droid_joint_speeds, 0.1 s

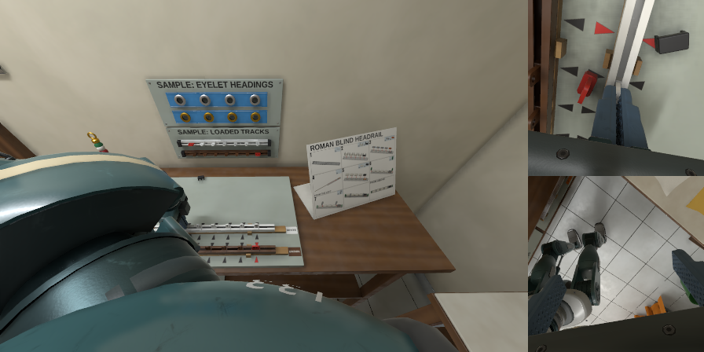R joints 168 73 -124 120 -50 115 -131, 267 -329 491, 0 0 -100, 0 -100 0, 110. L joints 84 116 -126 120 69 -53 -38, 170 488 66, 2 0 -100, 76 66 1, 3. Torso joints 482. Base. Head 40 43. Camera 93 53 615, 56 47 -68, 64 -77 0

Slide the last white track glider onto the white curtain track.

[0.00, 0.00, 0.00, 0.00, 0.00, 0.00, 0.00, 0.00, 0.00, 0.00, 0.00, 0.00, 0.00, 0.00, 0.00, 0.87, 0.000, 0.000, 0.000, 0.00, 0.00, 0.00]
